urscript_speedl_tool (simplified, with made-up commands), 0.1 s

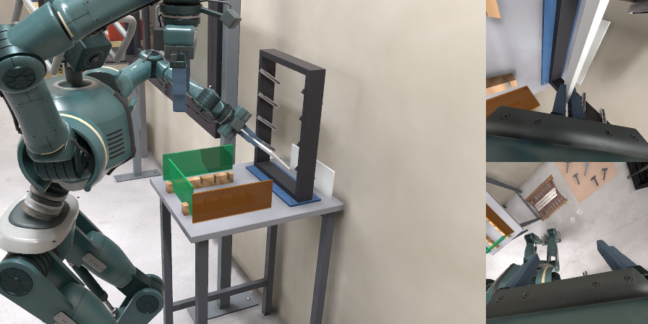R -97 245 845, 0 100 0, 5 0 -100, 110. L 66 592 1522, 76 65 2, 62 -73 30, 6. Base. Camera 765, 2 40 92, 100 -4 0

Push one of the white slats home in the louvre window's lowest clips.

right: speedl(in_tool([0.000, 0.000, 0.000, 0.00, 0.00, 0.00]), a=5)
right: rq_move(0)
left: speedl(in_tool([-0.011, 0.002, -0.018, -0.35, -0.04, 0.13]), a=5)
left: rq_move(255)
set_base([0.000, 0.000, 0.00])
